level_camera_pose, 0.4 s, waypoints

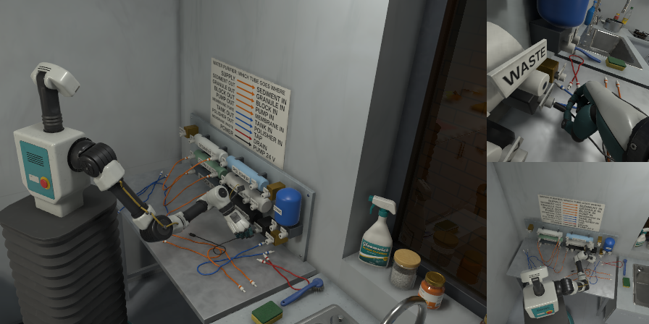R 71 1101 1538, 33 92 22, 55 0 -83, 0, tips 17 39 107, 19 52 108, 7 45 63, -10 43 56, -22 42 51. Base. Camera 1970, 2 44 90, 100 -5 0
R518775634533592522555500417000t500500500i500500500m500500500r500500500l500500500 B500500500

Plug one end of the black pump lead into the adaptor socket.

R521774636534591523556500417000t502512493i502489493l501499501
